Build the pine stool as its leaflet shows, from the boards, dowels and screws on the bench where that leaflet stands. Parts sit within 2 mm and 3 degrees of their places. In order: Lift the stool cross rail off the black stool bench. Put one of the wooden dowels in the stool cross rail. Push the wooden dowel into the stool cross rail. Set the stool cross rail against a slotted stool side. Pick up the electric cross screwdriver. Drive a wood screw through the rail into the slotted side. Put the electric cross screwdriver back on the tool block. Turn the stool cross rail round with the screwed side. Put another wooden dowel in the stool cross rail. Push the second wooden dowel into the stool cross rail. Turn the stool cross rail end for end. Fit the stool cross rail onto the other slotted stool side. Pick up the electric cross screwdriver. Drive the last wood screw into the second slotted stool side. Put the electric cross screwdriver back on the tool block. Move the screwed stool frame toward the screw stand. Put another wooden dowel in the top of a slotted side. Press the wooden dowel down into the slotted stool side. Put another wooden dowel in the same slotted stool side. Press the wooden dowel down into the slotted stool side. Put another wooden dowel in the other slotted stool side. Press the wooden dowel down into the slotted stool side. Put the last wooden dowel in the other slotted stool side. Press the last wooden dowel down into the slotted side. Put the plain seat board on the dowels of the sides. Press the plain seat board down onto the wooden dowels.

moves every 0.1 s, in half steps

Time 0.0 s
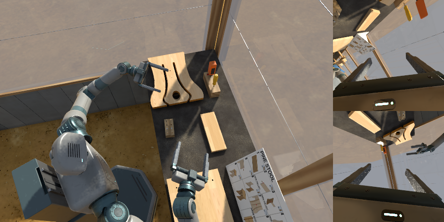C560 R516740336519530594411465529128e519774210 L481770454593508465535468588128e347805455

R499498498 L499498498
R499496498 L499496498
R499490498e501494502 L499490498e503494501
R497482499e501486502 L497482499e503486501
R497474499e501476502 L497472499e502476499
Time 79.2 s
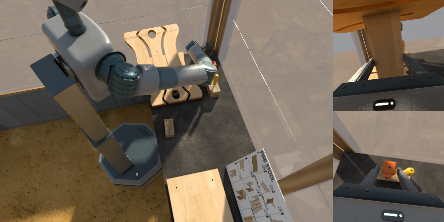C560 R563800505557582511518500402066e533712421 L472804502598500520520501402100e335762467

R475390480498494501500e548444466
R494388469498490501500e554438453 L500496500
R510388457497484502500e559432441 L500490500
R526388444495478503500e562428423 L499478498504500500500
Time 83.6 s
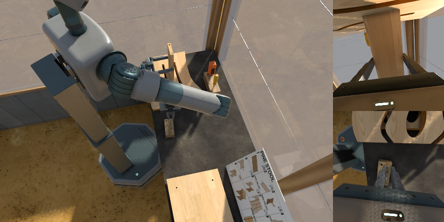C560 R490827420500600501600500508019e544713376 L494793509598499521479496598100e350759505

hold
L497494499
R499498498
hold
hold
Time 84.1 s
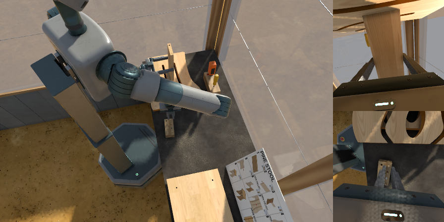C560 R490827420500600501600500508019e544713375 L494793509598499521479496598100e350759505

R499504498
R497510499
R496522498
R496530498
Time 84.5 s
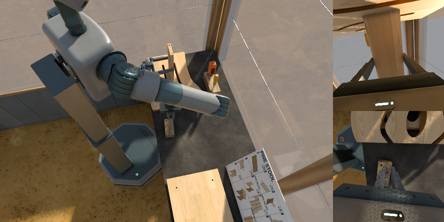C560 R490830420500600501600500508019e544714376 L494793509598499521479496598100e350759505

R496536498
R497536499
R497528499
R499518498
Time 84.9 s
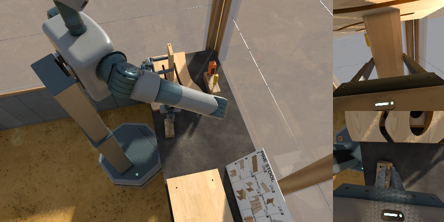C560 R489835420500600500600500508019e542717376 L494793510598499521479496598100e350759505

R499510498
R499504498500500500500
R497500499
hold
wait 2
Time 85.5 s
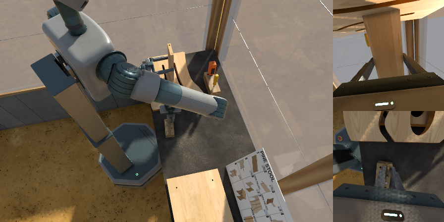C560 R489836420500600500600500508019e541718376 L494793510598499521479496598100e350759505

R497498499500500500481
hold
hold
R499498498
L499492498
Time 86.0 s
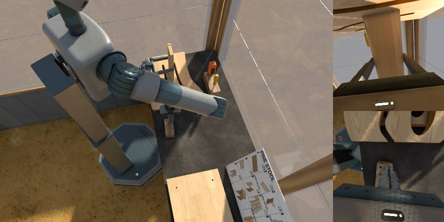C560 R489836420500600500600500508006e541718376 L494793509598499521479496598100e350759504

R499492498 L499494498
R497484499e502498492 L499498498496500498500
R498468505502498496500e503496480 L501504497495500496500
R499452514506494494500e505492481 L501508497494502497500
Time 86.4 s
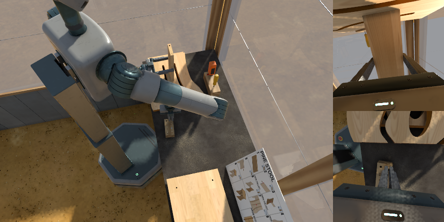C560 R490833420500600500600500508006e542718375 L494795509598499521479497598100e351759505

R503434533514484488500 L501512497
R503422554521476481500 L500518496495502498500
R504412576529466474500 L499518498496500498500
R504406592535460469500 L499514498
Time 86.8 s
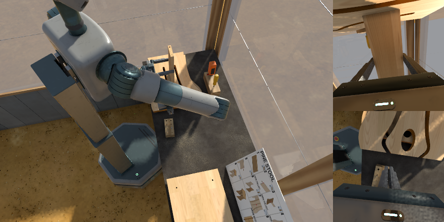C560 R490821429509599513597488521006e543716374 L494798509598499520480499598100e353759506

R505402603541456463500e507488537 L499508498
R504398608543454462500 L498504497
R502394609542452460500
R502392609540454461500e503492533
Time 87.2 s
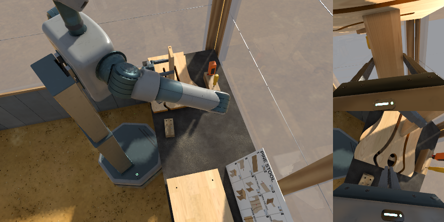C560 R491805447522589539584462540006e544714381 L494800509598499520480500598100e354759506

R501392607534454462500e502490531
R501392607526454465500
R500394606516456468500
R498398607507456471500
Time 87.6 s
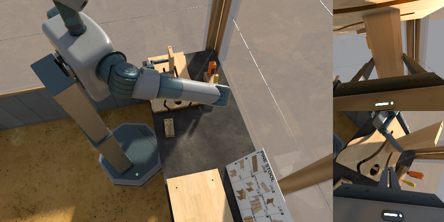C560 R492788464526578557563442552006e545710388 L494800509598499520480500598100e355759506

R499402604497458474500e520410604
R497402600492458477500e519388611
R496400594486458480500e515368611
R492400587479458482500
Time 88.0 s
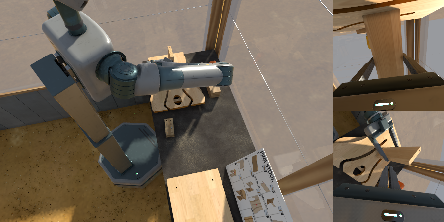C560 R492773481522578559541438567006e548695405 L494800509598499520480500598100e355759506

R492400583469458485500
R490404579460458490500
R490408577453458494500
R490416577449458499500
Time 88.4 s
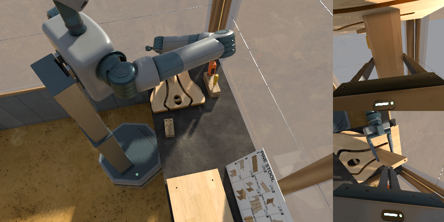C560 R491758494515588545518453586006e547666422 L494800509598499520480500598100e355759506

R490424579446458503500
R490434584446458505500
R489454587448458506500
R488476585450458510500
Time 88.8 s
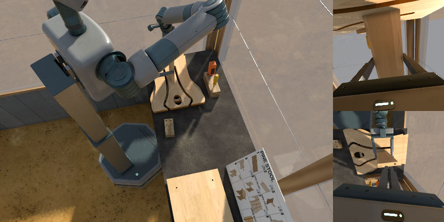C560 R490750506507597522500478598006e536642437 L494800509598499520480500598100e355759506

R487500571458462510500
R488516553468470509500
R493522532481480506500
R496520514
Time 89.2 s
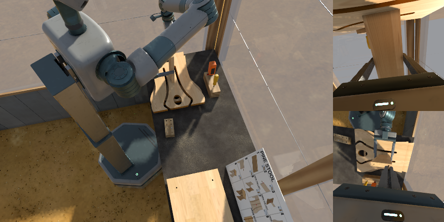C560 R489752517500600501482499598006e527647448 L494800509598499520480500598100e354759506

hold
R499504498500498500500 L499498498
hold
hold
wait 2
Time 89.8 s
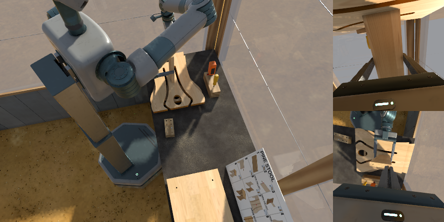C560 R489753517500600500481500598006e526649450 L494800509598499520480500598100e355759506

hold
R500498496
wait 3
R501502497
R502506496499500498500
R505514497
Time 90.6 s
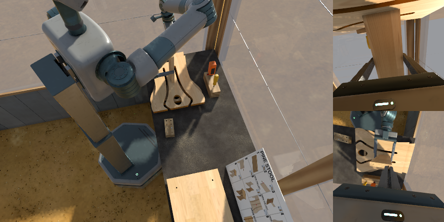C560 R489754517500600500481500598006e526649450 L494800509598498520480500598100e355759506

R505520497
R505524497
R505526497
R502526496
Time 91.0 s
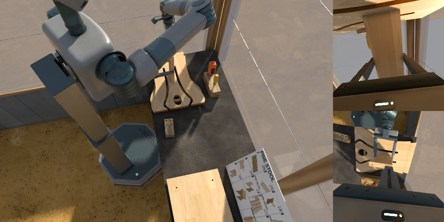C560 R490758517500600500481500598006e526652450 L494800509598498520480500598100e355759506

R501524497
R501522497
R501520497
R501518497
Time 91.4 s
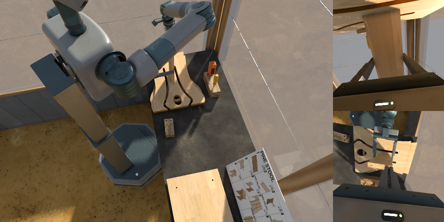C560 R490761517500600500481500598006e526655450 L494800509598498520480500598100e355759506

R501516497
R501514497
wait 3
R500506496
R500502496500500500513
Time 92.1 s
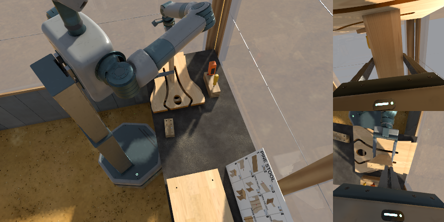C560 R490761517500600500481500598006e526655450 L494800509598498520480500598100e355759506

R500500496
hold
hold
hold
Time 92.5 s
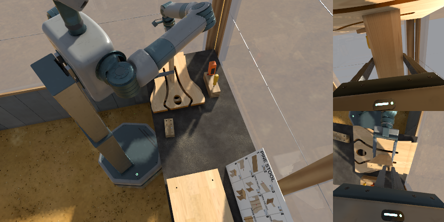C560 R490762517500600500481500598019e526655450 L494800509598498520480500598100e355759506

R499486498
R500478496e498484501
R502472487
R503476477
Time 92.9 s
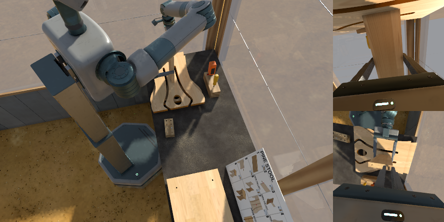C560 R490760517500600500481500598019e527653450 L494800509598498520480500598100e355759506

R504492475
R503508477
R501524486
R500532491
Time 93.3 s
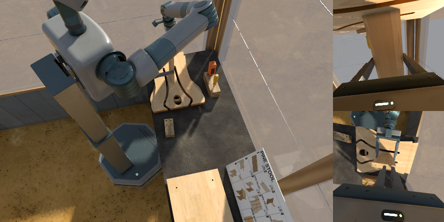C560 R491759513500600500481500598019e528652448 L494800509598498520480500598100e355759506

R500538496
R500548496
R500550496
R500548496
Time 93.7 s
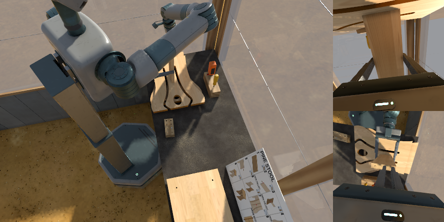C560 R491761514500600502481499598019e529654448 L494800509598498520480500598100e355759506

R500546496
hold
hold
hold
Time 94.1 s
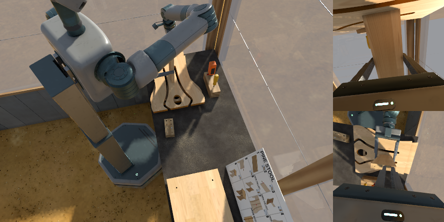C560 R491762514500600502481498598018e529655448 L494800509598498520480500598100e355759507

R499532494
R499522494e492508509
R499504494497500499500
R501486493
R502476483
